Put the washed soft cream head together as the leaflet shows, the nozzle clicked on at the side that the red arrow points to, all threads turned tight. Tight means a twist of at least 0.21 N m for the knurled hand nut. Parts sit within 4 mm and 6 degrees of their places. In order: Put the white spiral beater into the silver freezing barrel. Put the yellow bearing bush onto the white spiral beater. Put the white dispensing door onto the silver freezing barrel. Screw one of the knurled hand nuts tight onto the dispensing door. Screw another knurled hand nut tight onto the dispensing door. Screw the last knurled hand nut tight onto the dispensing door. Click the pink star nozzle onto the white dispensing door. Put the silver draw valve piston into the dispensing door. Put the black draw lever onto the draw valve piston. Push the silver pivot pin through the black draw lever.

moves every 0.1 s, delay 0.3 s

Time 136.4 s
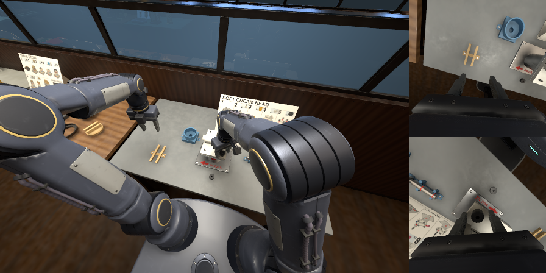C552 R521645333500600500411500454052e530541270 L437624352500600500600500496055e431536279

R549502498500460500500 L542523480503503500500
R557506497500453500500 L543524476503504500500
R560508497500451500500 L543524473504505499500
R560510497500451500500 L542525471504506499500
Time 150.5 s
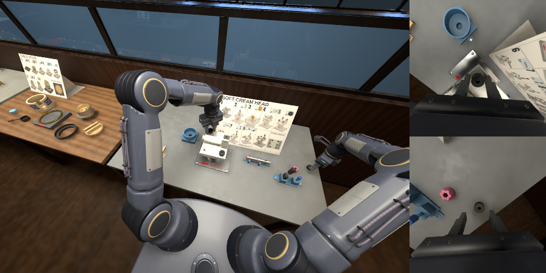C552 R650675332500600500580500560052e614571278 L507646369500600500583500556035e463548316

L499500499501440500500
L499499499501440500500
L499499499500441500500
L499500500500440500500
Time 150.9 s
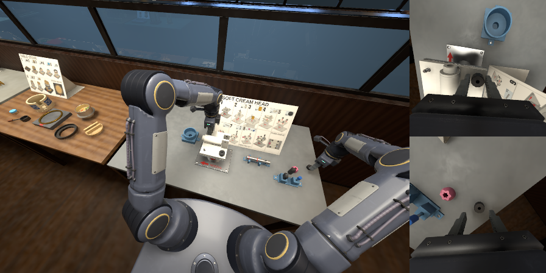C552 R650675332500600500580500560052e614571278 L507646369500600499509501600035e469547314

L499500499500444500481e527501489
L499499499500465500500
L499499499500487500500
hold
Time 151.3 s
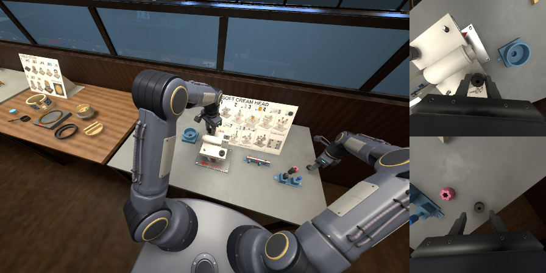C552 R650675332500600500580500560052e614571278 L507646369500600500429500570035e476546310

hold
hold
hold
hold
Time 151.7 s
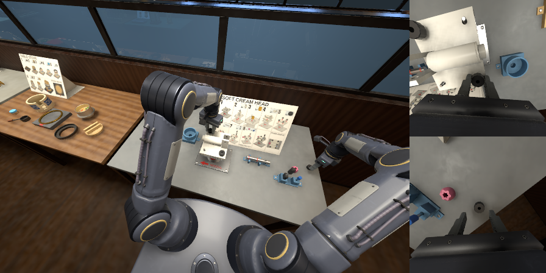C552 R650675332500600500580500560052e614571278 L507646369500600500416500554028e481546307

L499500499500525500500e504501500
L499500499500549500500
L499500499500560500500
L499500499500561500500
L499500499500560500500
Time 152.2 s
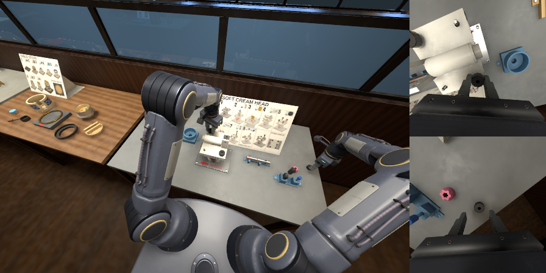C552 R650675332500600500580500560052e614571278 L507646369500600500430500572028e482546307

L499500499500559500500
L499500499500560500500
L499500499500560499500
L499500499500561499500
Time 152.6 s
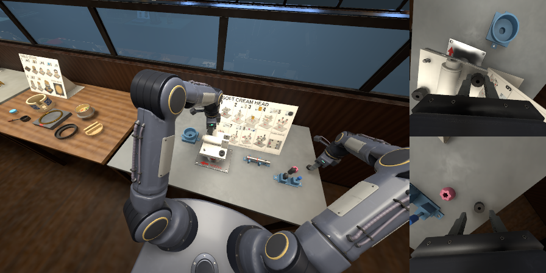C552 R650675332500600500580500560052e614571278 L507646369500600500512500599028e475546310

L499500499500561500500
L499500499500559500500
L499500499500560500500
L499500499499560500500
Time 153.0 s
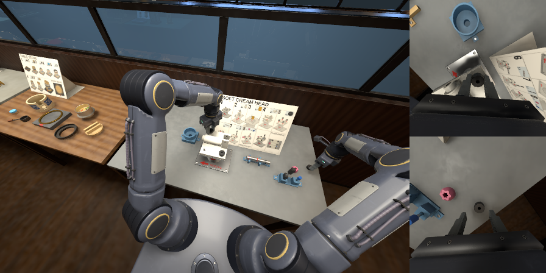C552 R650675332500600500580500560052e614571278 L507646369500600500584500554028e468547314

L499500499499560500500
L499500499500561500500
L499500499500560500500
L499500499500560500500
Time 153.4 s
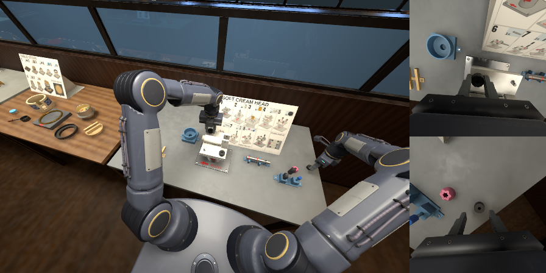C552 R650675332500600500580500560052e614571278 L507646369500600500596500470028e462548317

L499500499500560500500
L499500499500559500500
L499500499500560500500
L499500499500561500500
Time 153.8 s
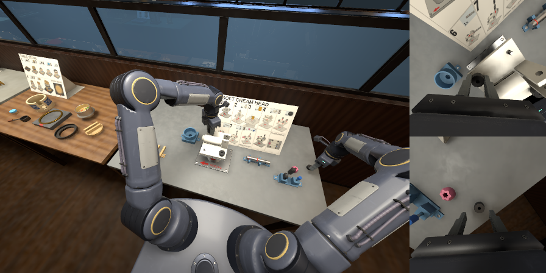C552 R650675332500600500580500560052e614571278 L507647369500600500538500407028e457551320

L499500499500561500500
L499500499500560500500e488513511
L499500499499560500500
L499500499499560500500
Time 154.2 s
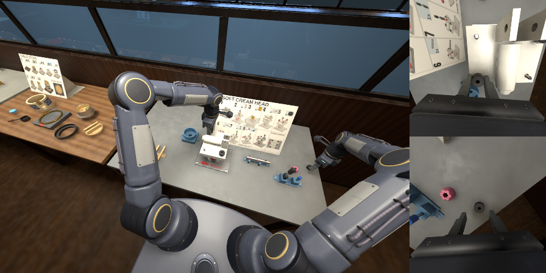C552 R650675332500600500580500560052e614571278 L507647369500600500453500412028e452554323

L499500499500559500500
L499500499500560500500
L499500499500560500500e488517511
L499500499500561500500
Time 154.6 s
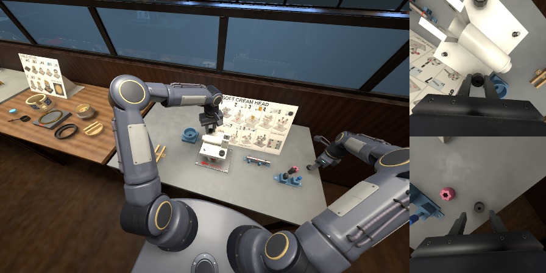C552 R650675332500600500580500560052e614571278 L507646369500600500402500481028e447559327

L499500499500557500510
L499499499500536500507
hold
L499499499500502500500
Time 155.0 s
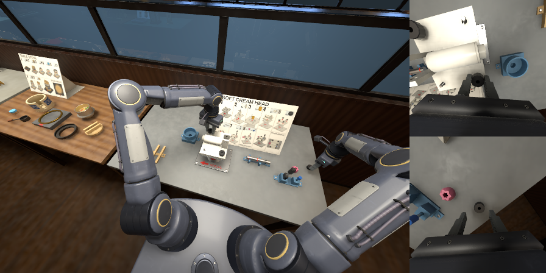C552 R650674332500600500580500560052e614571278 L507646369500600500422500562028e442564330

hold
hold
L499500499500496500500
L499500499500476500500
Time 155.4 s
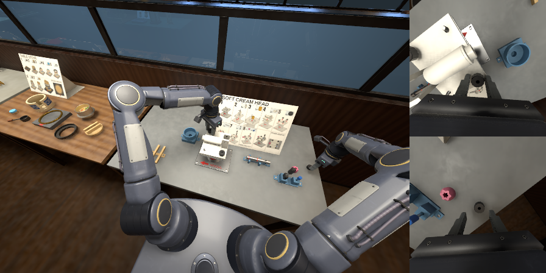C552 R650674332500600500580500560052e614571278 L507646369500600500437500578035e441566331

L500499499500454500500
L500499500500442500500
L499499499500440500500
L499499499500441500500e507492495
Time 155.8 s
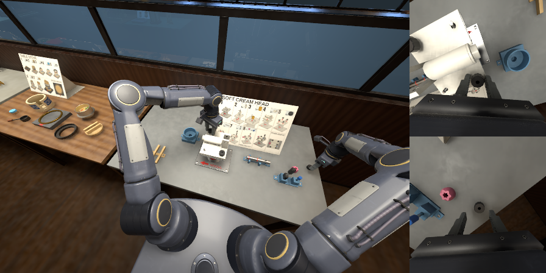C552 R650674332500600500580500560052e614571278 L507646369500600500421500561035e442565331

L499499499500440500500
L499500500500441500500
L499499499500441500500
L499499499500440500500
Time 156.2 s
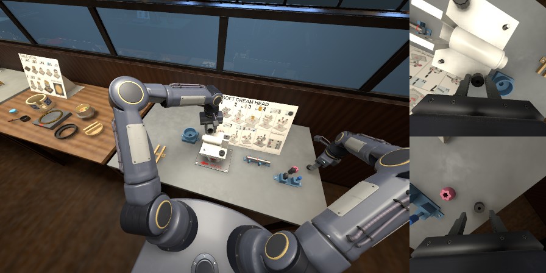C552 R650674332500600500580500560052e614571278 L507646369500600500402500479035e445560328

L500500499500441500500
L499499499500440500500
L499499499500441500500
L499499499500441500500
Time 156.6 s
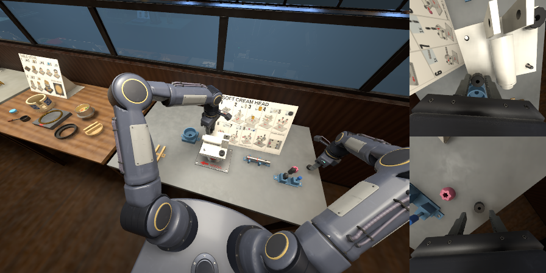C552 R650675332500600500580500560052e614571278 L507647369500600500453500412035e450556325

L499500499500441500500
L499499499500441500500
L499499499500441500500
L500499500500439500500e512496496
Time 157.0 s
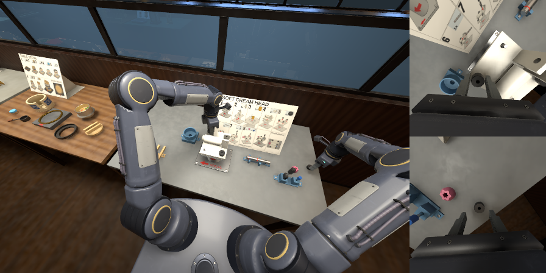C552 R650675332500600500580500560052e614571278 L507646369500600500538500407035e455552321

L499500499500440500500
L499500499500441500500
L499499499500440500500
L499499500500440500500
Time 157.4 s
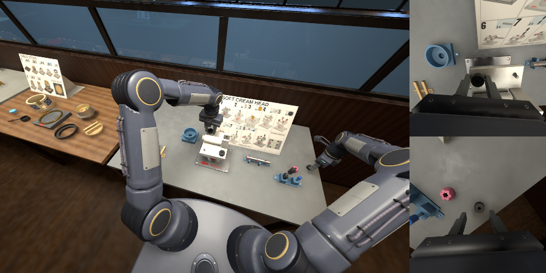C552 R650675332500600500580500560052e614571278 L507647369500600500595500469035e460550318

L499499499500441500500
L499499499500440500500
L499499499500442500500
L499500500500440500500
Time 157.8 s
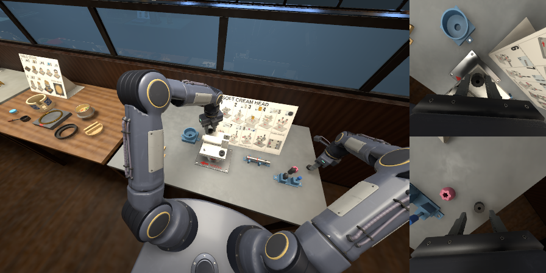C552 R650675332500600500580500560052e614571278 L507647369500600500585500553035e465548315

L499500499500440500500
L499500499500441500500
L499499499500441500500
L499499499500441500500e516501493
